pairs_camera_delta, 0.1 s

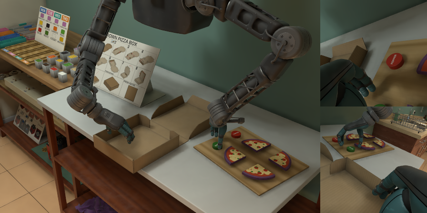R -155 108 1523, 19 68 71, 91 16 -39, 87, tips 15 -4 125, 21 97 127, 4 98 125, -12 99 121. L 242 137 1586, 1 87 49, -10 49 -87, 69, tips 15 -5 124, 21 -89 125, 4 -89 125, -12 -89 121. Base. Camera 1793, 0 -87 -49

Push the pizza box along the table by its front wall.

R: position x=-23 y=+14 z=-22 rotation rx=+2.5 ry=+7.9 rz=+4.4 grip=+1 thumb thumb_x=+0 thumb_y=+0 thumb_z=+0 index index_x=+0 index_y=+4 index_z=-2 middle middle_x=+0 middle_y=+0 middle_z=+0 ring ring_x=+0 ring_y=+0 ring_z=+0 | L: position x=+0 y=+0 z=+0 grip=+1 thumb thumb_x=+0 thumb_y=+0 thumb_z=+0 index index_x=+0 index_y=+0 index_z=+0 middle middle_x=+0 middle_y=+0 middle_z=+0 ring ring_x=+0 ring_y=+0 ring_z=+0 | base forward=+0 left=+0 turn_left=+0.0
